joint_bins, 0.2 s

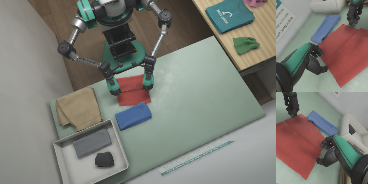R joints 94 51 -70 96 63 -76 46, 638 -204 71, -7 6 -100, 100 -1 -7, 48, tips 15 16 124, 21 78 125, 4 79 126, -13 79 122, -27 81 110. L joints 111 16 -92 64 84 -60 26, 688 -11 71, -10 -2 -99, -90 43 8, 47, tips 15 -16 124, 21 -78 125, 4 -78 125, -13 -79 122, -28 -81 109. Torso joints 136. Base. Camera 1047 -191 1206, -27 9 -96, 39 92 -2

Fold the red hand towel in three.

125 148 130 168 115 135 136 126 128 128 128 128 128 128 128 128 128 128 128 128 128 128 128 136 160 122 185 110 145 147 126 128 128 128 128 128 128 128 128 128 128 128 128 128 128 128 128 128 128 128
